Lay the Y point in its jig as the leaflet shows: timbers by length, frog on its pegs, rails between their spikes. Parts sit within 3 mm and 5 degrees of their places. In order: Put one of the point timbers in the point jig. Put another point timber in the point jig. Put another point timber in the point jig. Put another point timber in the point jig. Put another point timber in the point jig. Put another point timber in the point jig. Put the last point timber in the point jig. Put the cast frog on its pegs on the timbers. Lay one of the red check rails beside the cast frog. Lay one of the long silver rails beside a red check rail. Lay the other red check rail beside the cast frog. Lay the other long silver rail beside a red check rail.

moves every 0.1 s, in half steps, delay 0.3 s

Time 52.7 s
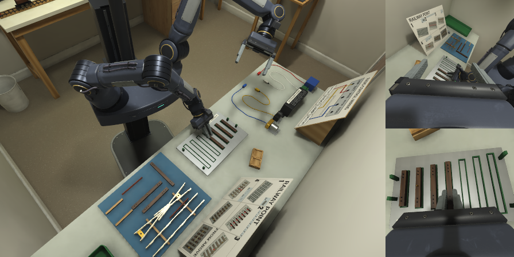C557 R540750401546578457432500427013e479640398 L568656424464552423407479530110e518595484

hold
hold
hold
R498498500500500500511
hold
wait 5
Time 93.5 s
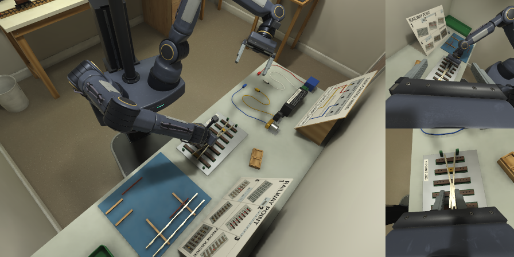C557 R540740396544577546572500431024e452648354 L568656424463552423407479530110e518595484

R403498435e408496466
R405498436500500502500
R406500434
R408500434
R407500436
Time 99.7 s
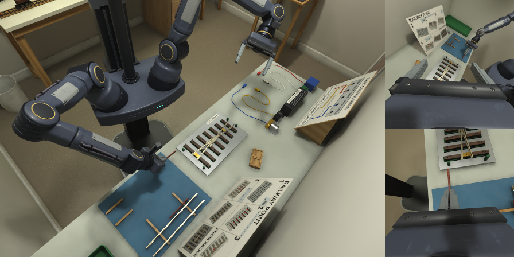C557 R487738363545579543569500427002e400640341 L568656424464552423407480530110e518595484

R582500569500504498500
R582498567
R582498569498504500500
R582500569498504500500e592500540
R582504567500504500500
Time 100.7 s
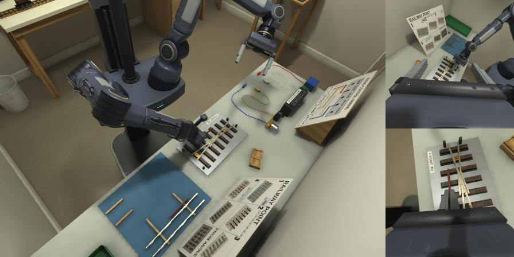C557 R532741399547579540564500423002e449640355 L568656424464552423407480530110e518595484

hold
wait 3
R496498499
R494498499
hold
hold
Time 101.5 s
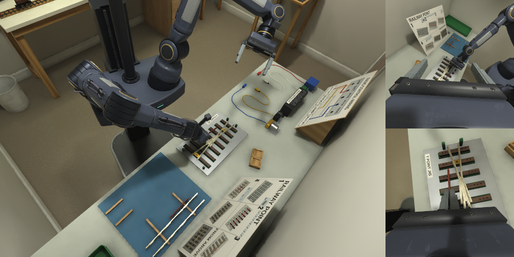C557 R535745402548578539564500423002e455644358 L568656424464552423407479530110e518595484

R498498500
hold
R498500500
R500504502500502500500
R500510502
R498512502
R498512500
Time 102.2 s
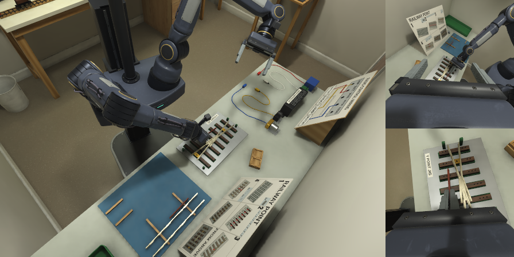C557 R535745401548578539564500423002e455644358 L568656424464552423407479530110e518595484

R498510500
hold
hold
R496500499500500502514
hold
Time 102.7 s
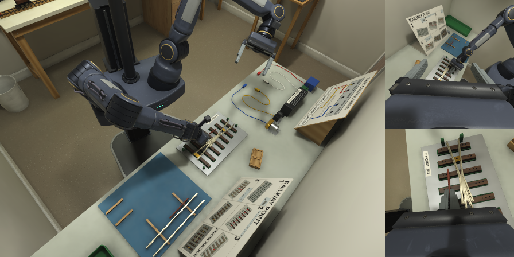C557 R535748402548578539563500423002e456646358 L568656424464552423407479530110e518595484

R498500502500500500500
R498500502
hold
R498488500
R497476496500502500500
R492458485500512500500
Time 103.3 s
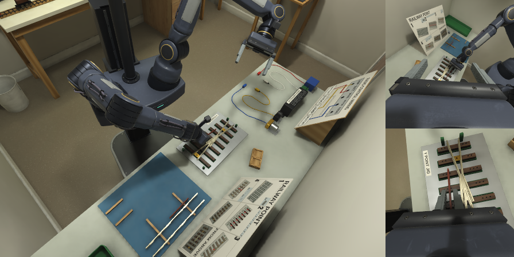C557 R535748402548579539563500423016e456646358 L568656424464552423407479530110e518595484

R487448472500522500500
R485454462500532498500
R481472455500536498500
R480488451500538500500
R480494449500538500500
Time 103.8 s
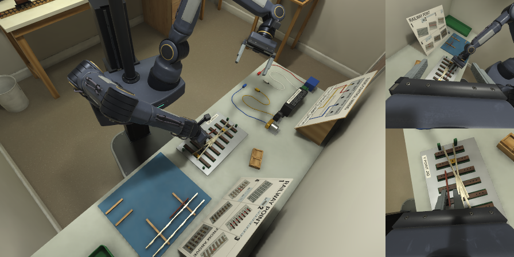C557 R534741398551579535557500418016e453638359 L568656424464552423407479530110e518595484

R482498453500538500500
R482500453500538498500
R480498451500538498500
R478500451500538500500
R480498451498538500500e508478529
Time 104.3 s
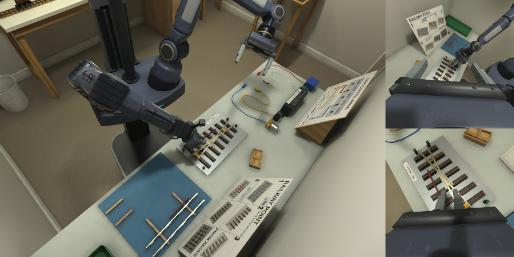C557 R529737385560578516525500403016e448629362 L568656424464552423407479530110e518595484

R480498451498538500500
R480498451500538500500
R478498451500538500500
R478500451498540500500
R478500451498540498500
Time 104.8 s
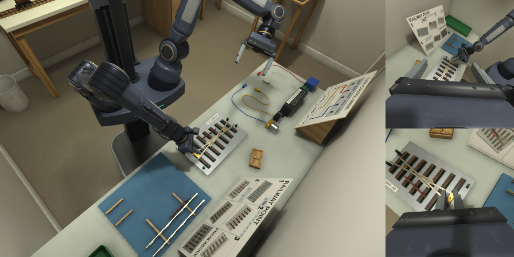C557 R524737372563578494490500401016e449624367 L568656424464552423407479530110e518596484

R478500453498538498500
R478498451500538500500
R480498453500538500500
R478498453498538500500e526494536
R478498451498538500500
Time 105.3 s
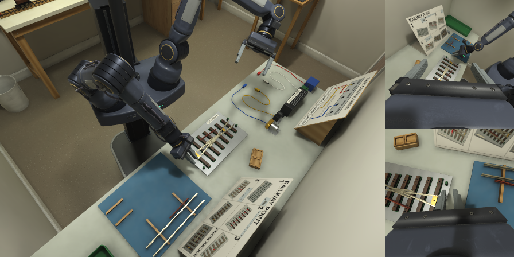C557 R519737359557577471455500411016e451622372 L568656424464552423407479530110e518595484

R478498451500538500500
R476500451500540500500
R478498453498540500500
R478498455498538500500
R478498453498538500500
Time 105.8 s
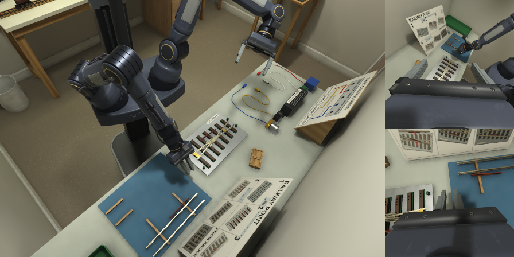C557 R514737346544577453427500432016e457620380 L568656424464552423407479530110e518595484

R476500453498538500500
R476498453498538500500
R476498451500538500500
R478498453500540500500
R476500455500540500500
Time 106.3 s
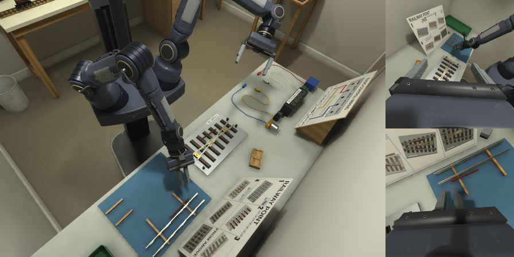C557 R508737333525576440408500462016e464623388 L568656424464552423407479530110e518595484

R476500455498538500500
R476498453498538500500
R476498455498540500500
R476498455500540498500
R478498453500538498500
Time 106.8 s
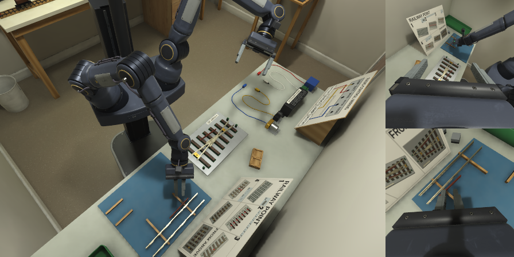C557 R503737320502576435400500497016e465628382 L568656424464552423407480530110e518595484

R478500455498536500500
R478498455498538502500
R476498455498538500500
R478498455500538500500
R478500455500538500500
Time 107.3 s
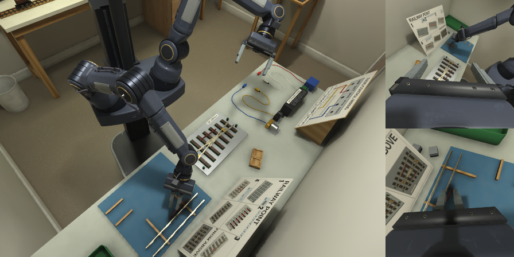C557 R497737307479576438405500532016e464636373 L568656424464552423407480530110e518595484

R479502459498534500500
R484504470498524500500
R490504485500514500500
R495502493
hold
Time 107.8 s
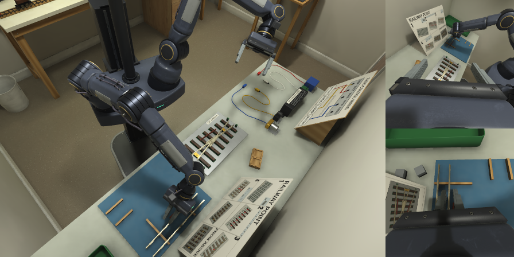C557 R492737295459575449422500563016e464649365 L568656424464552423407480530110e518595484

R498498500498500500500
hold
hold
R489508491
R480520481
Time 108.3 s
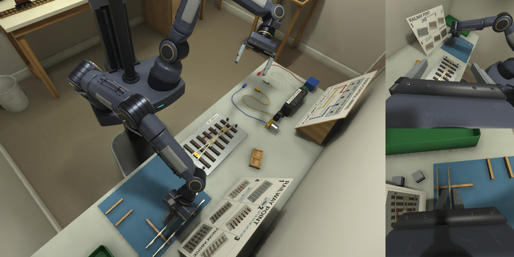C557 R491738293455575451426500568016e464653363 L568656424464552423407480530110e518595484

R473528472
R471530472
R478530481
R489528493
R498520500
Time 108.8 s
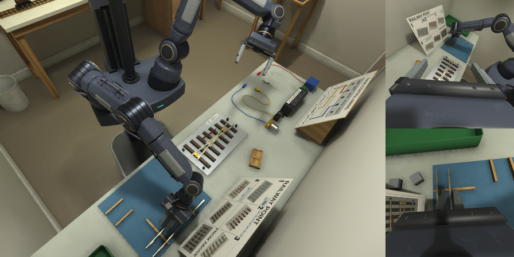C557 R488742289455575451426500568016e463656361 L568656424464552423407479530110e518595484

R498514502
R498508502
Re507506505
R498498500
R498496500500500500484
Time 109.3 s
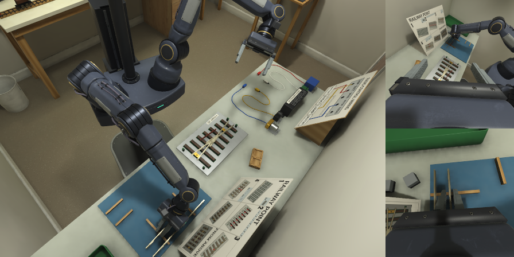C557 R485748287455575451426500568016e463661359 L568656424464552423407479530110e518595484

R498498500
hold
hold
R498498502
hold
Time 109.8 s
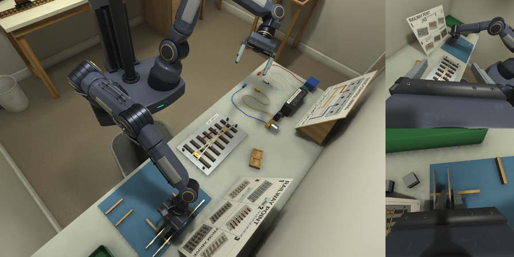C557 R485749287455575451427500568016e464661360 L568656424464552423407479530110e518595484

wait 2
R498488502
R498476502
R498466500
R496464501
R496476501
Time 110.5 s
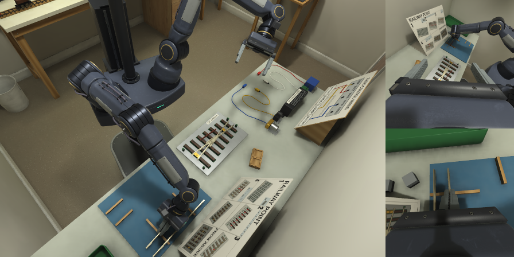C557 R485748287455575451426500568002e464661360 L568656424464552423407479530110e518595484

R498490502
hold
hold
R498488502
R499476504500498498500
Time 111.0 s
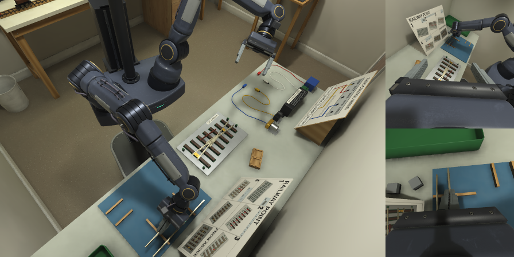C557 R485742287455575451426500568002e463656360 L568656424464552423407479530110e518595484

R508456519500488498500
R516444534500476500500
R522450549500468500500
R525472556502464500500
R527488556502462500500
R527496556500462500500
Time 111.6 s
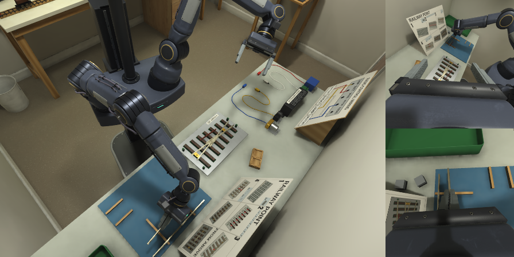C557 R487734290460575447420501561002e461645364 L568656424464552423407479530110e518595484

R527498556500462500500
R529498558500462500500e505464541
R529498558500462498500e507468543
R527500560500460498500
R525500558502462500500
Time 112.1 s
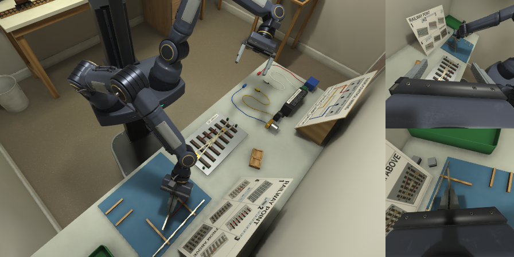C557 R495730305480575436405500530002e461630373 L568656424463552423407479530110e518595484

R527498558502462500500
R529498558500460500500
R529498560500460500500
R529498560500462500500
R527498558500462500500
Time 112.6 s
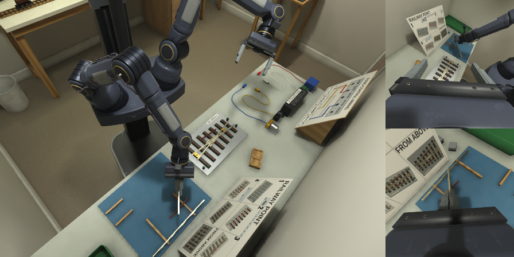C557 R503730321504575434400500494002e462623384 L568656424463552423407479530110e518595484

R527500560500460500500
R527500560500462500500
R527498560500460498500
R527498558500460498500
R527498558502460500500
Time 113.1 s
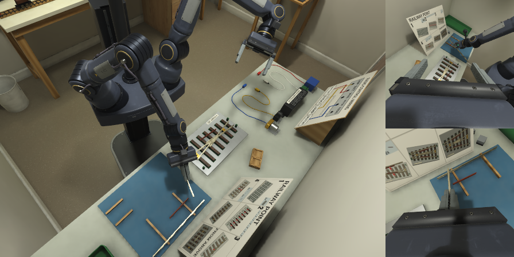C557 R512730336527575439409500459002e463618393 L568656424464552423407479530110e518595484

R529498560502462500500
R529498560500462500500
R529498560500460500500
R527498560500460500500
R525498560500460498500
